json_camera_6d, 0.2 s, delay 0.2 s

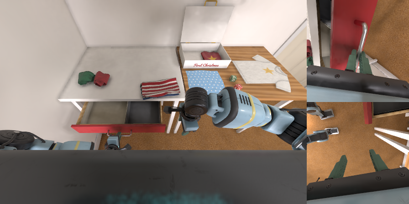R 136 113 551, 0 55 84, -7 -83 55, 60. L -205 200 713, 0 -31 95, 0 95 31, 10. Base. Head 0 55. Camera 736, 0 -57 -82
{"right": {"position": [0.136, 0.113, 0.551], "rotation": [-0.997, 0.062, -0.039, -0.074, -0.834, 0.546], "gripper": 0.060}, "left": {"position": [-0.205, 0.200, 0.713], "rotation": [1.000, -0.003, 0.002, 0.002, 0.950, 0.312], "gripper": 0.010}, "base": [0.000, 0.000, 0.000], "head": [0.000, 0.959]}

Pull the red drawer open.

{"right": {"position": [0.136, 0.113, 0.550], "rotation": [-0.997, 0.062, -0.039, -0.074, -0.835, 0.545], "gripper": 0.060}, "left": {"position": [-0.205, 0.212, 0.707], "rotation": [1.000, 0.012, 0.003, -0.012, 0.955, 0.296], "gripper": 0.000}, "base": [0.000, 0.000, 0.000], "head": [0.000, 0.957]}
